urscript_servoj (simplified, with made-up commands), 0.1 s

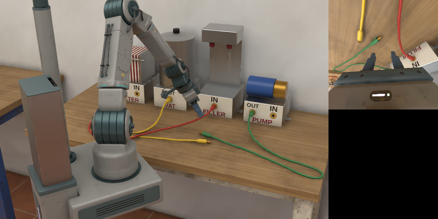R joints -60 31 -30 119 -17 16 64, 512 224 106, 43 -10 -90, 23 97 0, 44. Torso joints 529. Base. Camera -342 -1185 898, 40 81 -43, 89 -46 -3
servoj([-1.0389, 0.5369, -0.5253, 2.0845, -0.2899, 0.2751, 1.1171])
rq_move(153)
set_torso([0.529])
set_base([0.000, 0.000, 0.0000])

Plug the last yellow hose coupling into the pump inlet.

servoj([-1.2131, 0.5689, -0.6900, 2.1644, -0.2303, 0.3201, 1.3441])
set_base([0.000, 0.000, -0.0003])
